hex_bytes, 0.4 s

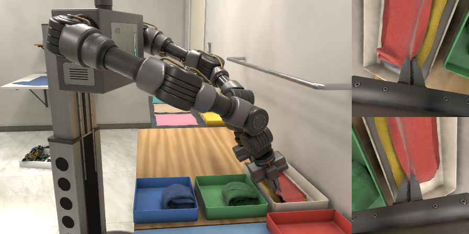R 331 489 856, 42 90 13, 89 -44 11, 4. L 314 489 992, 44 90 -4, -89 44 -11, 3. Base. Camera 537, 0 28 96, 100 -1 0

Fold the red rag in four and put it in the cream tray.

8008088028018077F3E028047F680381E800802E16800800800
